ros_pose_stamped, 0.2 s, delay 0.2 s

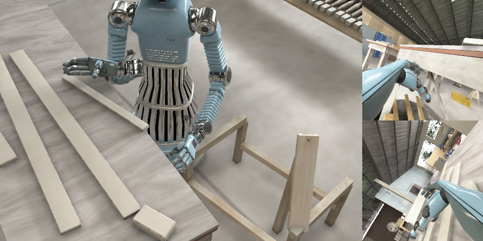R 448 -283 928, 94 -27 20, -28 -96 4, 108, tips 16 23 126, 25 155 127, 7 155 127, -11 156 122, -28 156 103. L 564 92 584, 35 -85 -41, -91 -19 -37, 100, tips 16 -55 128, 26 -171 120, 7 -172 126, -13 -175 116, -32 -164 95. Camera 1789 259 2022, -71 -7 -70, -12 99 3
right_pose: {position: {x: 0.4484, y: -0.2831, z: 0.9276}, orientation: {x: 0.628, y: -0.076, z: 0.765, w: 0.122}}
right_gripper: {position: 0.1080}
right_thumb: {thumb_x: 0.0161, thumb_y: 0.0228, thumb_z: 0.1263}
right_index: {index_x: 0.0249, index_y: 0.1552, index_z: 0.1273}
right_middle: {middle_x: 0.0065, middle_y: 0.1551, middle_z: 0.1273}
right_ring: {ring_x: -0.0114, ring_y: 0.1558, ring_z: 0.1225}
right_little: {little_x: -0.0279, little_y: 0.1559, little_z: 0.1030}
left_pose: {position: {x: 0.5636, y: 0.0918, z: 0.5838}, orientation: {x: 0.584, y: -0.602, z: 0.506, w: 0.203}}
left_gripper: {position: 0.0996}
left_thumb: {thumb_x: 0.0163, thumb_y: -0.0552, thumb_z: 0.1285}
left_index: {index_x: 0.0255, index_y: -0.1706, index_z: 0.1203}
left_middle: {middle_x: 0.0066, middle_y: -0.1719, middle_z: 0.1257}
left_ring: {ring_x: -0.0130, ring_y: -0.1748, ring_z: 0.1163}
left_little: {little_x: -0.0321, little_y: -0.1636, little_z: 0.0954}

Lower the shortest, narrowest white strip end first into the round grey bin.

right_pose: {position: {x: 0.3735, y: -0.3006, z: 0.9182}, orientation: {x: 0.546, y: -0.097, z: 0.811, w: 0.188}}
left_pose: {position: {x: 0.5521, y: 0.1047, z: 0.6867}, orientation: {x: 0.588, y: -0.670, z: 0.425, w: 0.156}}
left_gripper: {position: 0.1013}
left_thumb: {thumb_x: 0.0163, thumb_y: -0.0521, thumb_z: 0.1275}
left_index: {index_x: 0.0255, index_y: -0.1704, index_z: 0.1204}
left_middle: {middle_x: 0.0067, middle_y: -0.1720, middle_z: 0.1257}
left_ring: {ring_x: -0.0130, ring_y: -0.1746, ring_z: 0.1165}
left_little: {little_x: -0.0318, little_y: -0.1631, little_z: 0.0961}
